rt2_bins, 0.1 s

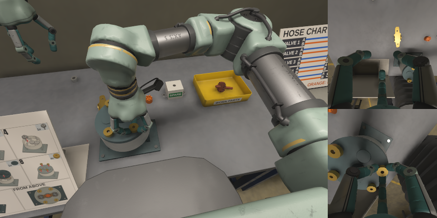R 353 27 168, 0 1 -100, -100 6 0, 21, tips 0 -18 146, 16 8 146, -16 10 146. L 590 274 290, 0 0 -100, 50 -87 0, 59, tips 0 37 147, 33 -19 147, -32 -19 147. Camera 101 -12 563, 60 -11 -79, -18 -98 0

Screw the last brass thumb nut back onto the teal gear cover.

0 128 128 128 128 128 87 245 128 128 128 128 128 128 128 128 128 128 128 128 128 128 128 150 128 128 128 128 128 128 128 128 128
